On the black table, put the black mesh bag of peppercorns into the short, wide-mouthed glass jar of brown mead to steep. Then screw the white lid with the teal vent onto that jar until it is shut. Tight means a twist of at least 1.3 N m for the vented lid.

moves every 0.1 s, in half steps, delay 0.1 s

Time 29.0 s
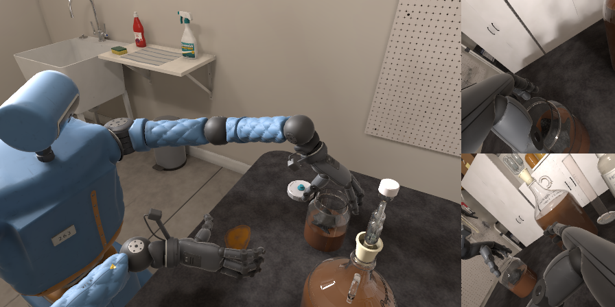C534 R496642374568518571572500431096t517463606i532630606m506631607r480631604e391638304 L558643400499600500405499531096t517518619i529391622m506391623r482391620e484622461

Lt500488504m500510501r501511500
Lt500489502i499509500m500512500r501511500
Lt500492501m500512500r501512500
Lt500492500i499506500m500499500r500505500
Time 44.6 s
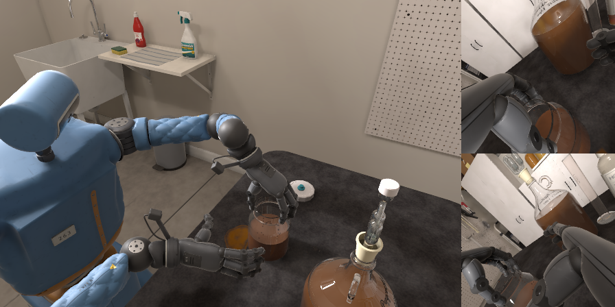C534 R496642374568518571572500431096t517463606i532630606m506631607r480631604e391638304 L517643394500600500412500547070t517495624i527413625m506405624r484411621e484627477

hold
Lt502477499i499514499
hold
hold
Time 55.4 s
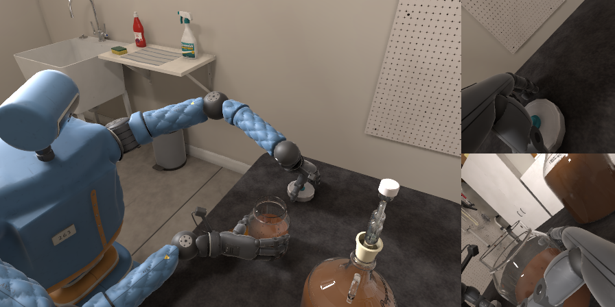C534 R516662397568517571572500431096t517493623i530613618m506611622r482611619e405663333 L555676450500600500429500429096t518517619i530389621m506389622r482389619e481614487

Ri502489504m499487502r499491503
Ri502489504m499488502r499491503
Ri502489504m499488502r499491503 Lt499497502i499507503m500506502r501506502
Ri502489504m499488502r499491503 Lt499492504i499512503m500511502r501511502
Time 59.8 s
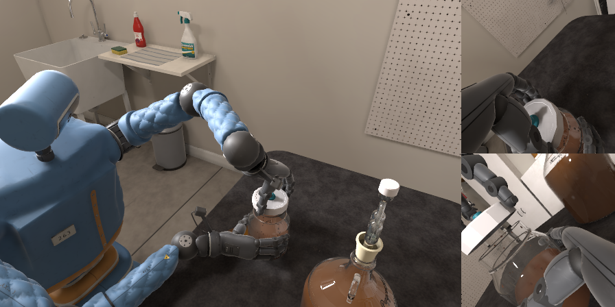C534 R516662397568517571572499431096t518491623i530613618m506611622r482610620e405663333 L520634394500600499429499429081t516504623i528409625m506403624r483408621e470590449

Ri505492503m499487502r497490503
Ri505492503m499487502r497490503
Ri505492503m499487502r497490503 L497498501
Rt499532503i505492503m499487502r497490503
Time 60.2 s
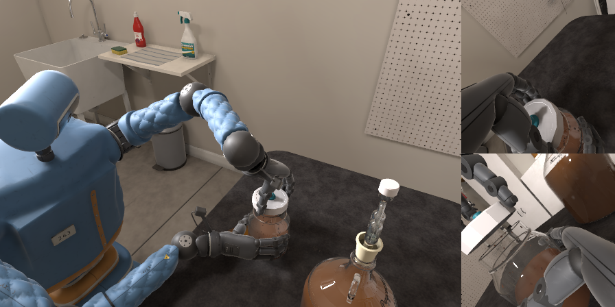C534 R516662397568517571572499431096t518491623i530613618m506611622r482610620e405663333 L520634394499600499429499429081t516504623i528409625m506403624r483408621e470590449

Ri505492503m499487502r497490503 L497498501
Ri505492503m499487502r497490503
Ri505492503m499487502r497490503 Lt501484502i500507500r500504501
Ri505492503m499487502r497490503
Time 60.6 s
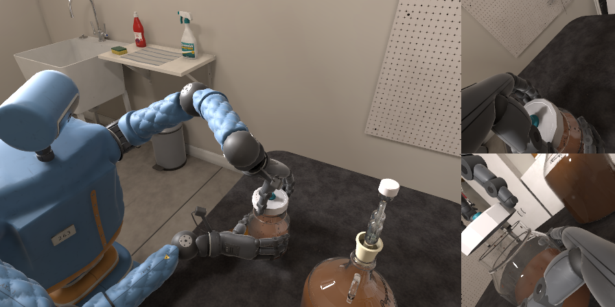C534 R516662397568517571572500431096t517491623i530613618m506611622r482610620e405663333 L520634395500600499429499429081t516504623i528409625m506403624r483408621e470590449

Ri505492503m499487502r497490503 L497502501
Ri506492503m499487502r497490503 L496506503503500499500
Ri506492503m499487502r497490503 L497510501
Ri506492503m499487502r496490503 L496510498
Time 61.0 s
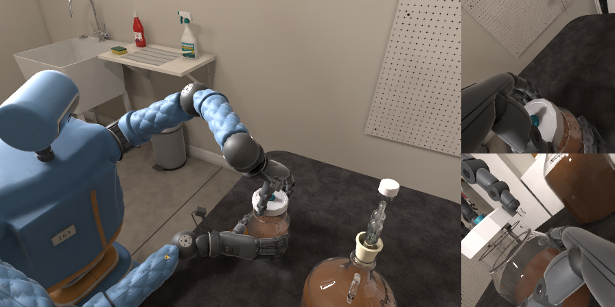C534 R516662397568517571572500431096t517491623i530613618m506611622r482610620e405663333 L520635395500600500429500429081t517504624i528409625m506404624r483409621e470591449

Ri506492503m499487502r496490503 L497508501
Ri506492503m499487502r496490503 L497508501
Ri506492503m499487502r496490503 L497508501
Rt500532503i506492503m499487502r496490503 L496508498
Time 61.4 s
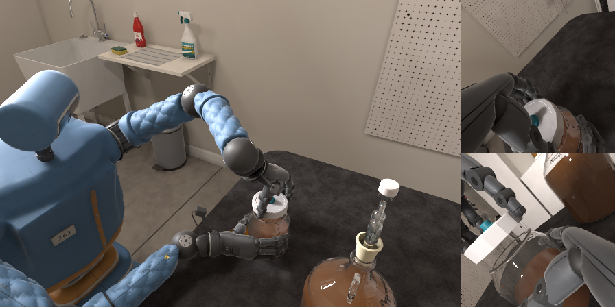C534 R516662397568517571572500431096t517491623i530613618m506611622r482611620e405663333 L520638395500600501429500429081t517504624i528409625m506404624r483409621e471591449

Ri506492503m499487502r496490503 L497512501
Ri506492503m499487502r496490503 L499514502
R499498502500500500500i506492503m499487502r496490503 L499498502
Ri506492503m499487502r496490503
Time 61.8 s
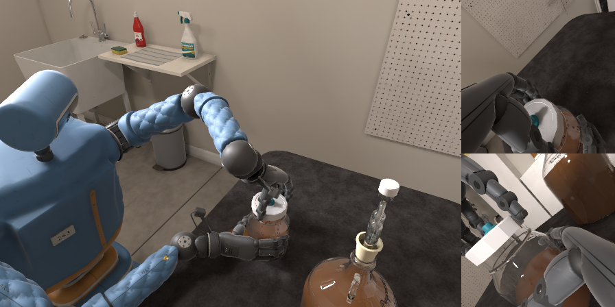C534 R516662396568517571572500431096t517492623i530613618m506611622r482611620e405663333 L520640395500600501429501429081t517505624i528409625m506404624r483409621e471592449

Ri506492503m499486502r496490503 Lr500502500
Ri506492503m499486502r496490503
Ri506492503m499486502r496490503
Ri506492503m499486502r496490503
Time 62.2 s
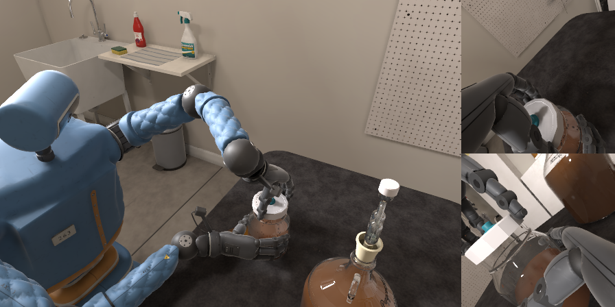C534 R516662397568517571572499431096t517492623i530613618m506611622r482611620e405663333 L520638395500600501429500429081t517504624i528409625m506404624r483408621e471592450

Ri506492503m499486502r496490503
Ri506492503m499486502r496490503 L496496498
Ri507492503m499486502r496490503
Ri507492503m499486502r496490503
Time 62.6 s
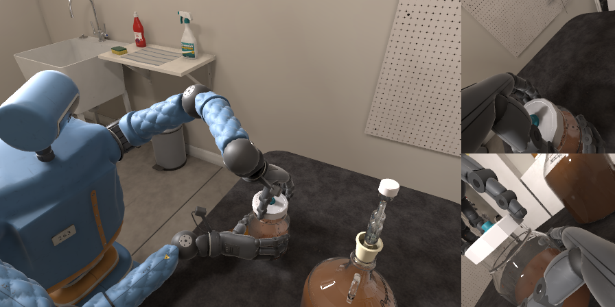C534 R516662397568517571572499431096t517492623i530613618m506611622r482611620e405663333 L520638395500600501429500429081t517504624i528409625m506403624r483408621e471592450

Ri507492503m499486502r496490503
Ri507492503m499486502r496490503
Ri507492503m499486502r496490503
Ri507492503m499486502r496490503
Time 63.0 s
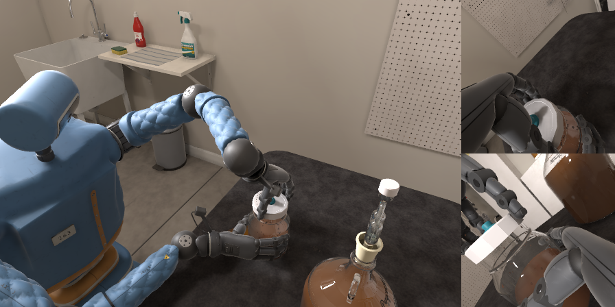C534 R516662397568517571572499431096t517492623i530613618m506611622r482611620e405663333 L520638395500600501429500429081t517504624i528409625m506403624r483408621e471592449

Ri507492503m499486502r496490503
Ri507492503m499486502r496490503 L496500500
Ri507492503m499486502r495490503 L496502500
Ri507492503m499486502r495490503 L497504501
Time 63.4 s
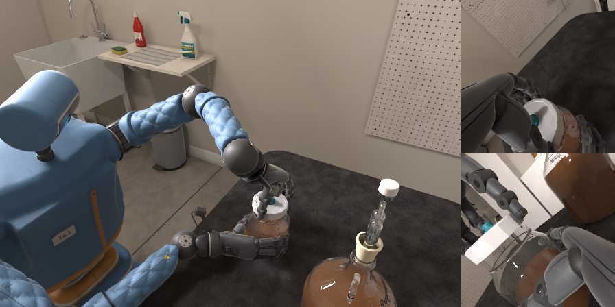C534 R516662397568517571572499431096t517492623i530613618m506611622r482611620e405663333 L520639395500600501429500429081t517504624i528409625m506403624r483408621e471592450

Ri507492503m499486502r495490503 L497504501
Ri507493503m499486502r495490503 L496504500
Ri507493503m499486502r495490503 L496504498
Ri507492503m499486502r495490503 L496504498
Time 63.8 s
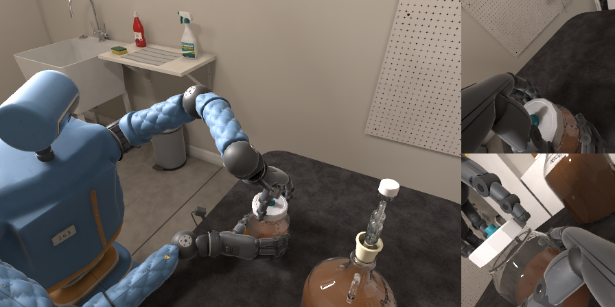C534 R516662397568517571572499431096t517492623i530613618m506611622r482611620e405663333 L520640395500600501429500429081t517504624i528409625m506403624r483408621e472592450

Rt500531503i507492503m499486503r495490503 L496502498
Ri507492503m499486503r495490503 L496502500
Ri507492503m499486502r495490503
Ri507492503m499486502r495490503 L496500498
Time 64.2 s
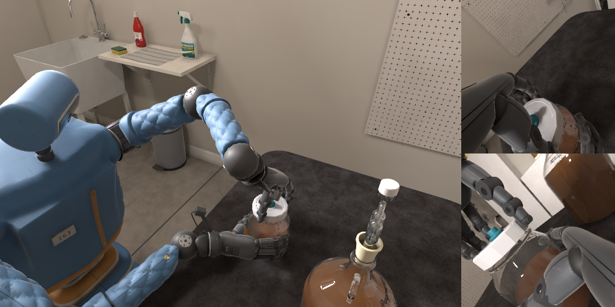C534 R516662397568517571572499431096t517492623i530613618m506611623r482611620e405663333 L520641395500600501429500429081t517504624i528409625m506403624r483408621e472593450

Ri507492503m499486502r495490503
Ri507492503m498486502r495491503
Ri508492503m498486502r495491502
Ri508492503m498486502r495491502
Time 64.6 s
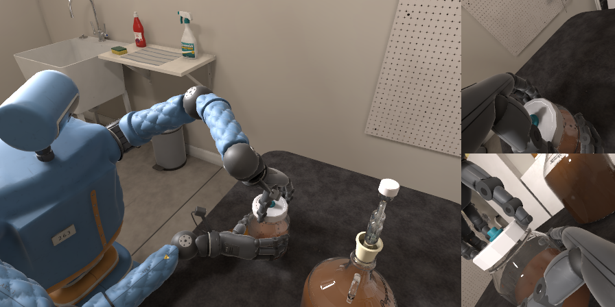C534 R516662397568517571572499431096t517492623i530613618m506611623r482611620e405663333 L520641395500600500429500429081t516504624i528409625m506403624r483408621e472593450

Ri508492503m498486502r495491502
Ri508492503m498486502r495489503
Ri508492503m498486502r495490503
Ri508492503m498486502r495490503
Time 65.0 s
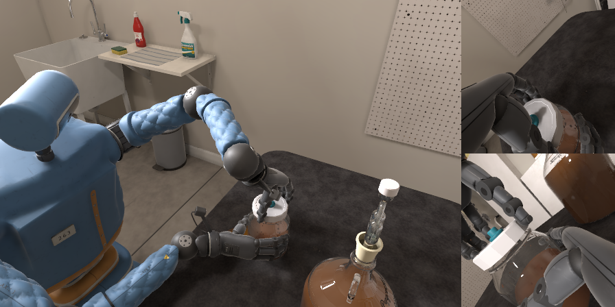C534 R516662397568517571572499431096t517492623i530613618m506611623r482610619e405663333 L520641395500600500429500429081t516504624i528409625m506403624r483408621e472593450

Ri508492503m498486502r495490503
Ri508492503m498486502r495489503
Ri508492503m498486502r495489503
Ri508492503m498486502r495489503
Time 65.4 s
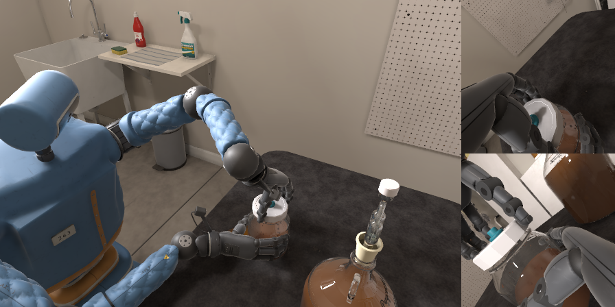C534 R516662397568517571572499431096t517492623i530613618m506611623r482610619e405663333 L520641395500600500429500429081t516504624i528409625m506403624r483408621e472593450

Ri508492503m498486502r495489503
Ri508492503m498486502r495489503
Ri508492503m498486502r495489503
Ri508492503m498486502r495489503
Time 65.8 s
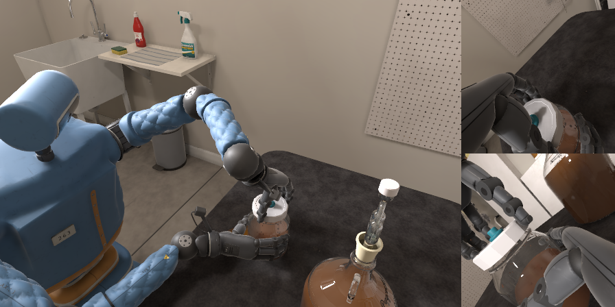C534 R516662397568517571572499431096t517492623i530613618m506611623r482610619e405663333 L520641395500600500429500429081t516504624i528409625m506403624r483408621e472593450

Ri508492503m498486502r495489503
Ri508492503m498486502r495489503
Ri508492503m498486502r494489503
Ri508492503m498486502r494489503
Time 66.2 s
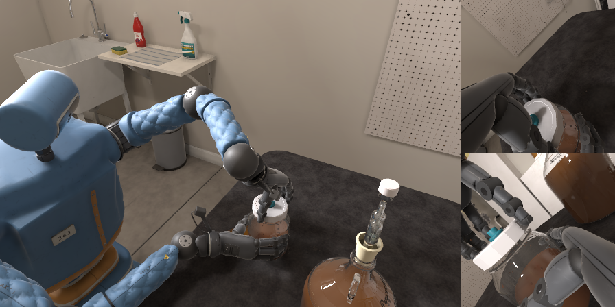C534 R516662397568517571572499431096t517492623i530613618m506611623r482610619e405663333 L520641395500600500429500429081t516504624i528409625m506403624r483408621e472593450

Ri508492503m498486502r494489503
Ri508492503m498486502r494489503
Ri508492503m498486502r494489503
Ri508492503m498486502r494489503
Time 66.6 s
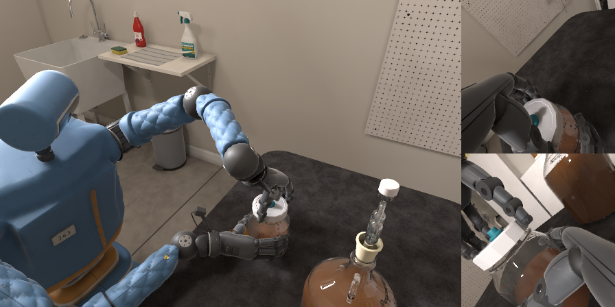C534 R516662397568517571572499431096t517492623i530613618m506611623r482610619e405663333 L520641395500600500429500429081t516504624i528409625m506403624r483408621e472593450

Ri508492503m498486502r494489503
Ri508492503m498486502r494489503
Ri508492503m498486502r494489503
Ri508492503m498486502r494489503
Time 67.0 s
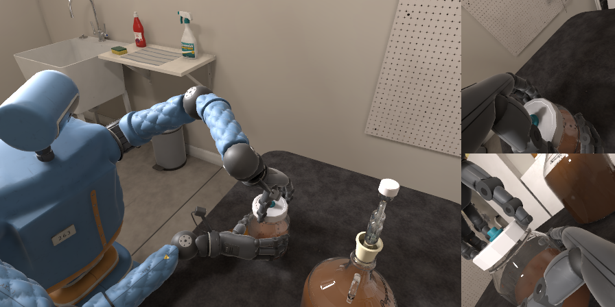C534 R516662397568517571572499431096t517492623i530613618m506611623r482610619e405663333 L520641395500600500429500429081t516504624i528409625m506403624r483408621e472593450

Ri508492503m498486502r494489503
Ri508492503m498486502r494489503
Ri508492503m498486502r494489503
Ri508492503m498486502r494489503 Lt502485502m500508501
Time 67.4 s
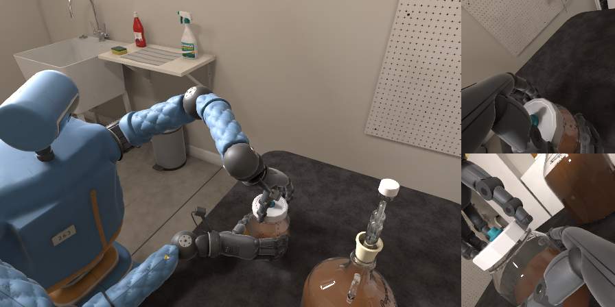C534 R516662397568517571572499431096t517492623i530613618m506611623r482610619e405663333 L520641395500600500429500429081t516504624i528409625m506403624r483408621e472593450

Ri508492503m498486502r494489503 L496500498500508500500
Ri508492503m498486502r494489503 L495500497500526500500
Ri508492503m498486502r494489503 L493500496500546500500
Ri508492503m498486502r494489503 L493500496499562502500e509496554
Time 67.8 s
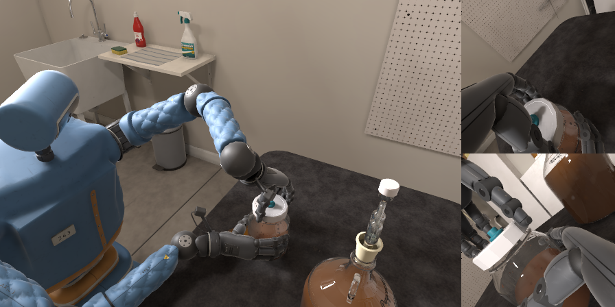C534 R516662397568517571572499431096t517492623i530613618m506611623r482610619e405663333 L520641395500600501424501435081t518504624i528409625m506403625r483408621e472593452

Ri508492503m498486502r494489503 L491500496499576502500t499485501e510498565
Ri508492503m498486502r494489503 L489500495500588500500e513508578
Ri508492503m498486502r494489503 L488500496500596500500e514520583
Ri508492503m498486502r494489503 L487500498499598502500e514530579
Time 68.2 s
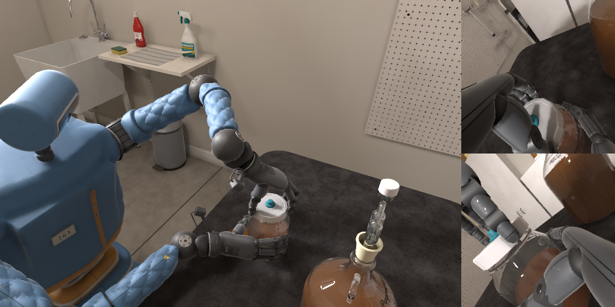C534 R516662396568517571572499431096t517492623i530613618m506611623r482610619e405663333 L519641394500600500401500485081t517504624i528409625m506403625r483408621e474592467

Ri508492503m498486502r494489503 L488500501499596502500e513538573
Ri508492503m498486502r494489503 L487500503499594502500e513544560
Ri508492503m498486502r494489503 L489500504500590500500e513544542
Ri508492503m498486502r494489503 L491500504500586500500e512540526
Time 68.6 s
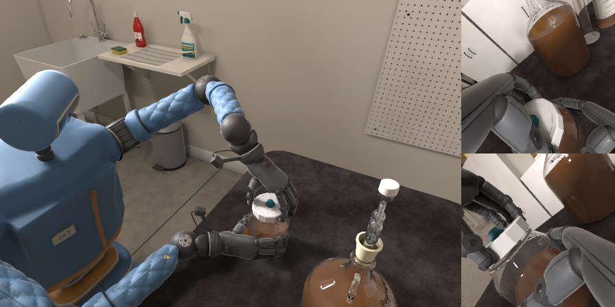C534 R516662397568517571572500431096t518492623i530613618m506611623r482610619e405663333 L517641395500600500421500561081t517504623i528409625m506404625r483408621e477599484

Rt499531503i508492503m498486502r494489503 L491500504501584503500e516546508
Ri508492503m498486502r494489503 L493500505501586503500e522564491
Ri508492503m498486502r494489503 L495500506500588500500e528574471
Ri508492503m498486502r493489503 L496500507502588501500e522558451
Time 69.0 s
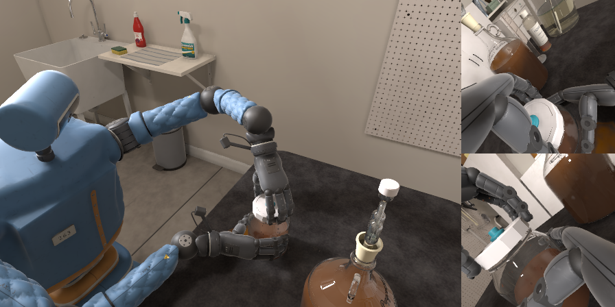C534 R516662397568517571572500431096t518492623i530613618m506611623r482610620e405663333 L516641396500600500474500596081t517504623i528409625m506404625r483409621e480609488

Ri508492503m498486502r493489503 L496500507502590501500
Ri508492503m498486502r493489503 L495500506502582501500
Ri508492503m498486502r493489503 L496500504502564501500t499486502i500506501m500505501
Ri508492503m498486502r493489503 L496500503502540501500t500494501i500502500m500502500r500501500
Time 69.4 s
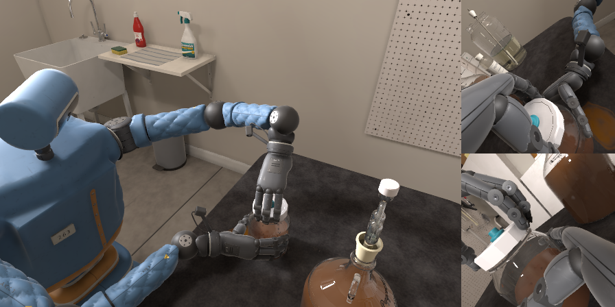C534 R516662397568517571572499431096t518492623i530613618m506611623r482610619e405663333 L516641397500600499529501596081t517504623i528409625m506404625r483409621e483618478

Ri508492503m498486502r493489503 L496500500503518499500t499500500i500499500m500499500r500499500
Ri508492503m498486502r493489503 Lt500501500
Ri508492503m498486502r493489503 Lt499501500i500498500m500498500r500497500
Ri508492503m498486502r493489503 Lt500501500i500498500m500497500r500497500
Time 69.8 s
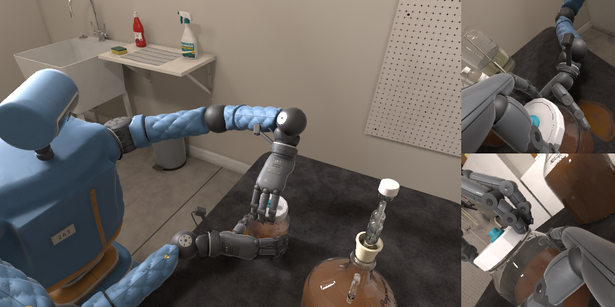C534 R516662397568517571572499431096t517492623i530613618m506611623r482610619e405663333 L516642398500600500546500589085t518507623i528408625m506403625r483408621e483618472

Ri508492503m498486502r493489503 Lt500502500i500496500m500496500r500495500
Ri508492503m498486502r493489503 Lt499507498i501490500m500491500r499489500
Rt499531503i508492503m498486502r493489503 Lt499513495i502484496m500487497r499486498
Ri508492503m498486502r493489503 Lt499509496m500490497r499487497
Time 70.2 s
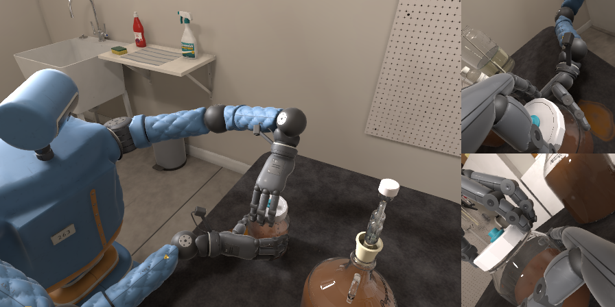C534 R516662397568517571572499431096t517492623i530613618m506611623r482610619e405663333 L516642398500600500546500589096t517512622i528399625m506396625r483399622e483618472

Ri508492503m498486502r493489503 Lt500503498
Ri508492503m498486502r493488503
Ri508492503m498486502r493488503 L496496500500498500500
Ri508492503m498486502r493488503 L496496498500480500500r500499500
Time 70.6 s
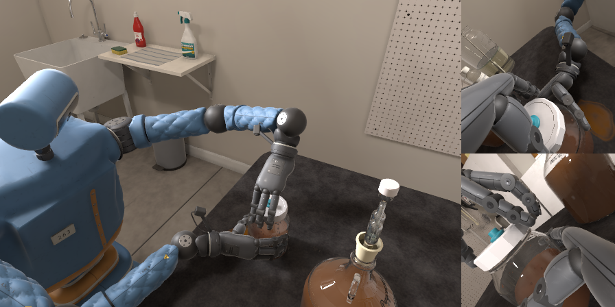C534 R516662397568517571572499431096t517492623i530613618m506611623r482610620e405663333 L516642398500600500546500589096t517518619i529394623m506389622r482390619e483618472

Ri508492503m498486502r493489503 L497498496500456500500
Ri508492503m498486502r493489503 L496498494500432500500e495492555
Ri508492503m498486502r493489503 L498496490500414500500e485462562
Ri508492503m498486502r493488503 L498494490498408499500e479442552
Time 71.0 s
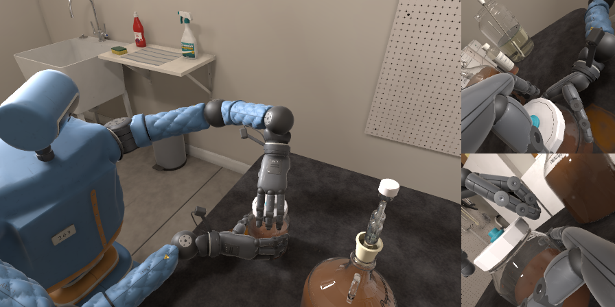C534 R516662397568517571572499431096t517492623i530613618m506611623r482610619e405663333 L516642397500600501508499600096t517517619i529394623m506389622r482389619e483617480

Ri508492503m498486502r493488503 L499494493498412499500e479446532
Ri508492503m498486502r493489503 L501498494500416500500
Ri508492503m498486502r493489503 L503498495500416500500
Ri508492503m498486502r493488503 L503498495498416499500e492464476
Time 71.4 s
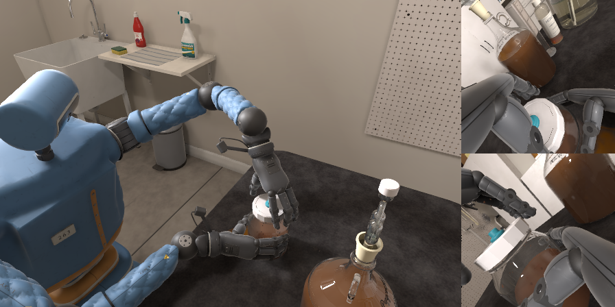C534 R516662397568517571572499431096t517492623i530613618m506611623r482610619e405663333 L516642395500600501452499588096t517517619i529394623m506389622r482389619e478606488

Ri508492503m498486502r493488503 L503496495498412499500
Ri508492503m498486502r493488503 L504496496500406500500
Ri508492503m498486502r492488503 L504496497500400500500e492462422
Ri508492503m498486502r492488503 L505496498500396500500
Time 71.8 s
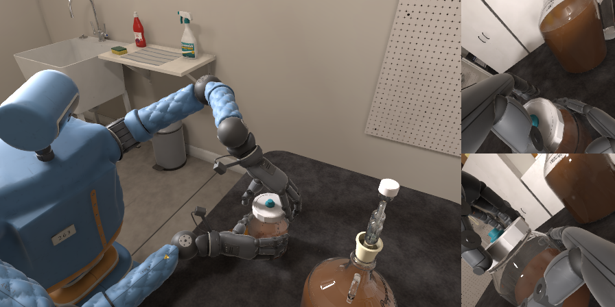C534 R516662397568517571572499431096t517492623i530613618m506611623r482610619e405663333 L518642395500600500405499530096t517517619i529394623m506389622r482389619e476598481

Ri508492503m498486502r492488503 L504496500501394498500e486476402
Ri508492503m498486502r492488503 L504500502500394500500e482482393
Ri508492503m498486502r492488503 L501498503500406500500t500496502i500501500m500505502r501505502
Ri508492503m498486502r492488503 L499496502500426500500
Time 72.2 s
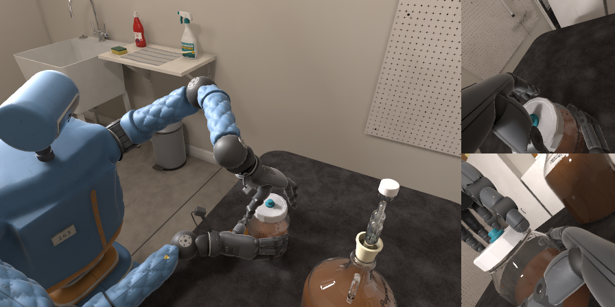C534 R516662397568517571572499431096t517492623i530613618m506611623r482610619e405663333 L519642395500600500408500461096t517517619i529394623m506389622r482389619e473591461

Ri508492503m498486502r492488503 L497498501500452500500t500492504i500505501m500509502r501510502
Ri508492503m498486502r492488503 L497498501500478500500t500490503i499507500m500511501r501511501
Ri509492503m498486502r492488503 Lt500491502i499506500m500512500r501513500
Ri509492503m498486502r492488503 L496498500t500492501i500496499m500512500r501512500
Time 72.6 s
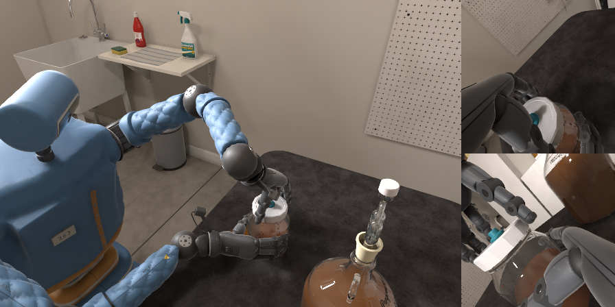C534 R516662397568517571572499431096t517492623i530613618m506611623r482610620e405663333 L520642395500600500430500429094t517510623i528401626m506398625r483399621e472592451

Ri509492503m498486502r492488503 Lt499494500m500499500r500505500
Ri509492503m498486502r492488503 Lt499497501i500499500m500501501
Ri509492503m498486502r492488503 Lt499491502i499508501m500503501r500501500
Ri509492503m498486502r492488503 Lt500486502i499512501m500507500
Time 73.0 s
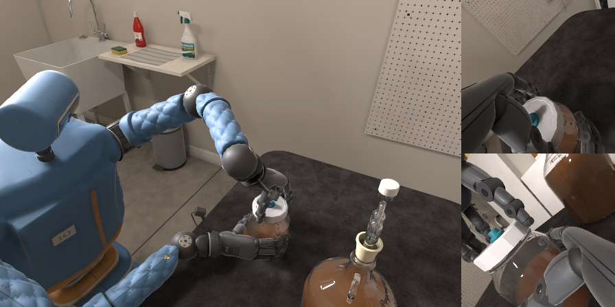C534 R516662397568517571572499431096t517492623i530613618m506611623r482610619e405663333 L520642395500600500430500429088t517504623i529399625m506400625r483407621e472592451

Ri509492503m498486502r492488503 Lt500484502i499509501m500508500
Ri509492503m498486502r492488503 Lt500485501r500503500
Ri509492503m498486502r492488503 Lm500508500
Ri509492503m498486502r492488503
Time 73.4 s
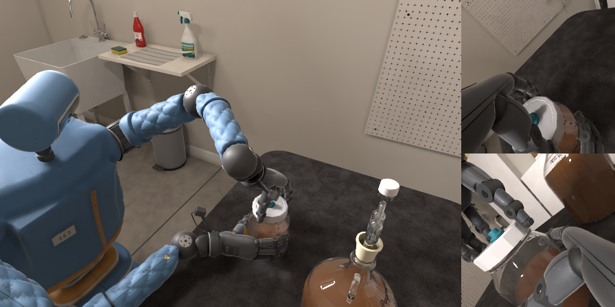C534 R516662397568517571572499431096t517492623i530613618m506611623r482610619e405663333 L520642395500600500429500429082t518502624i528405626m506401625r483407621e472592451

Ri509492503m498486502r492488503 Lr500504500
Ri509492503m498486502r492488503
Ri509492503m498486502r492488503
Ri509492503m498486502r492488503
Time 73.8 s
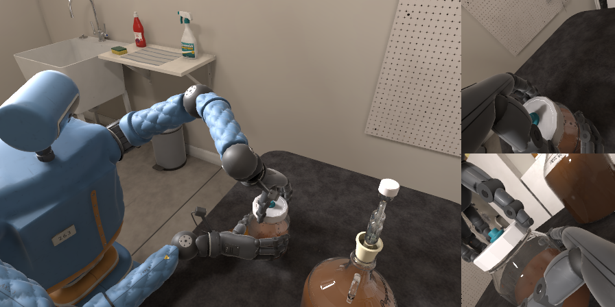C534 R516662397568517571572499431096t517492623i530613618m506611623r482610619e405663333 L520642395500600500429500429082t518502624i528405626m506401625r483407621e472592451

Ri509492503m498486502r492488503 L496496500500506500500t499477501i499511501m500510500r500505500
Ri509492503m498486502r492488503 L496496500500518500500t500465499i499518501m500514500r500506500e501496507
Rt500531503i509492503m498486502r492488503 L494496499500532500500t500464499i499518501r500507500
Ri509492503m498486502r492488503 L494496499500546500500m500514500
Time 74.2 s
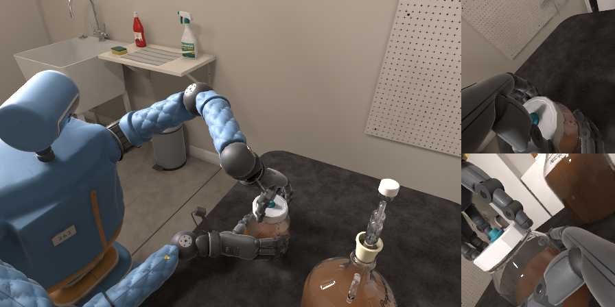C534 R516662397568517571572499431096t517492623i530613618m506611623r482610619e405663333 L520642395500600500423500436081t518501624i528406626m506401625r483407621e472592452

Ri509492503m498486502r492488503 L494496499500556500500t499465498
Ri509492503m498486502r492488503 L493498501500564500500e509500554
Ri509491503m498486502r492488503 L493498501500568500500
Ri509492503m498486502r492488503 L495496502501570498500
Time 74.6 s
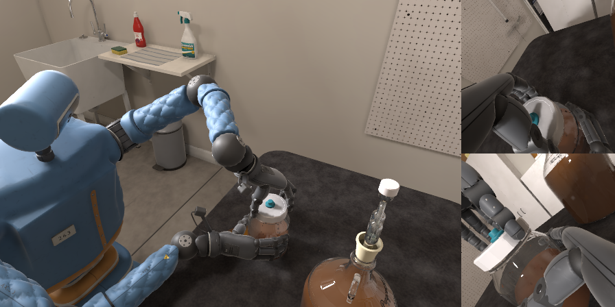C534 R516662397568517571572499431096t517492623i530613618m506611623r482610619e405663333 L519642395500600500403500474080t518501624i528406626m506401625r483407621e473590464

Ri509492503m498486502r492488503 L495496502500570500500
Ri509492503m498486502r492488503 L496498504500570500500e509522558
Ri509492503m498486502r492488503 L496498504500570500500
Ri509492503m498486502r492488503 L496498504500570500500
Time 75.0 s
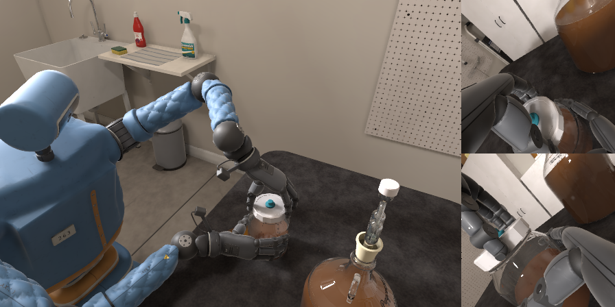C534 R516662397568517571572499431096t517491623i530613618m506611623r482610619e405663333 L518642395500600500402500520080t518501624i528406626m506402625r483408621e475594477

Ri509492503m498486502r492488503 L497498505500570500500
Ri509492503m498486502r492488503 L497498505500570500500
Ri509492503m498486502r492488503 L497498505500568500500e507528521
Ri509492503m498486502r492488503 L498498504500570500500t498465498i499517500r500505501
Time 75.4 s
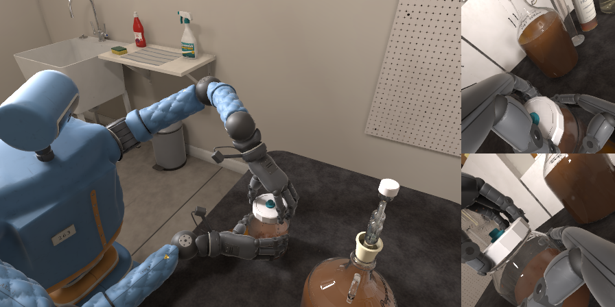C534 R516662397569517571572499430096t518491623i530613618m506611623r482610619e405663333 L517642396500600500429500571080t520501624i528406626m506402625r483408621e477601487

Ri509492503m498486502r492489503 L496498503500572500500
Rt499532503i509492503m498486502r492489503 L495498502500574500500t491466498i499519501r500502500
Ri509491503m498486502r492489503 L496498504500566500500t487466498i499519501m500514500r500505500
R498496499500498500500i509491503m498486502r492489503 L496496498500474500500t484467497i500519501
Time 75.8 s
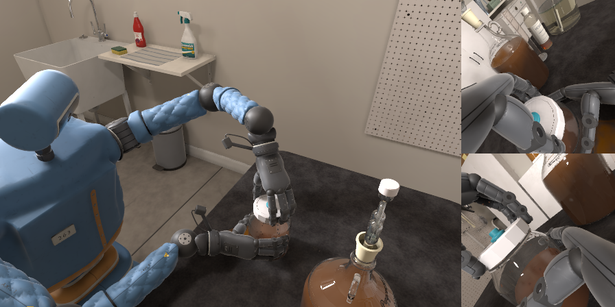C534 R516662396571518568570499428096t518492623i530613618m506611622r482610619e405664334 L517642397500600500470500595078t527498625i528406625m506402625r483408621e479607489

Ri509492503m498485503r492489503 Lt483468497i500519501r501507500
R496496503i509492502m498485502r492489503 Lt491467498i500516501r501508501
Ri509492502m498485502r492489503 Lt501466499i500513501
Ri509492502m498485502r492490503 Lt504465499i500512500r501509501
